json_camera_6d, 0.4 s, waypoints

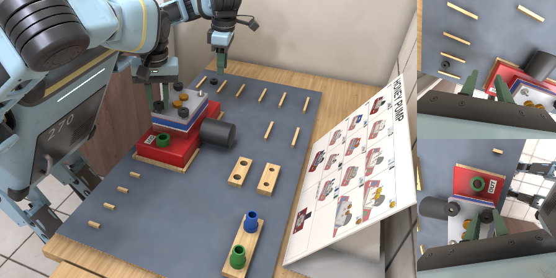R -131 -94 893, -1 78 63, -100 4 -6, 28. L 41 -218 1034, -2 78 62, -23 60 -77, 39. Base. Camera 626, 1 -78 -62
{"right": {"position": [-0.131, -0.094, 0.893], "rotation": [0.072, 0.624, -0.778, -0.997, 0.037, -0.063], "gripper": 0.028}, "left": {"position": [0.041, -0.218, 1.034], "rotation": [0.974, 0.154, -0.168, -0.227, 0.601, -0.766], "gripper": 0.039}, "base": [0.000, 0.000, 0.000]}

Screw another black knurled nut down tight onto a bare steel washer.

{"right": {"position": [-0.131, -0.094, 0.893], "rotation": [0.161, 0.619, -0.769, -0.987, 0.091, -0.134], "gripper": 0.043}, "left": {"position": [0.041, -0.218, 1.034], "rotation": [0.974, 0.154, -0.168, -0.227, 0.601, -0.766], "gripper": 0.039}, "base": [0.000, 0.000, 0.000]}
